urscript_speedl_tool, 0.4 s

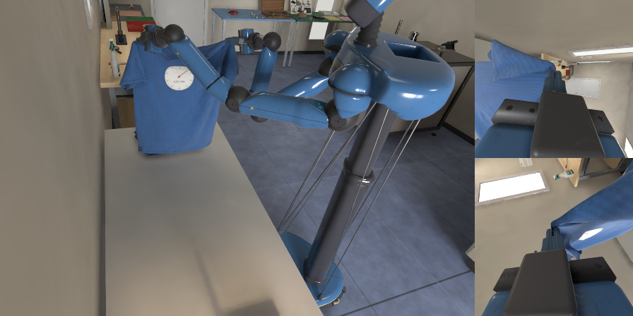R 3 393 1385, -77 23 60, 19 97 -12, 2. L -354 396 1258, -71 34 62, 1 -87 50, 3. Base. Camera 1061, 6 60 80, 99 -10 0

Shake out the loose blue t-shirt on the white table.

speedl(in_tool([-0.001, 0.000, -0.001, 0.00, 0.00, 0.00]), a=5) # right
rq_move(253) # right
speedl(in_tool([0.000, 0.000, 0.000, 0.00, 0.00, 0.00]), a=5) # left
rq_move(255) # left
set_base([-0.001, 0.002, 0.003])
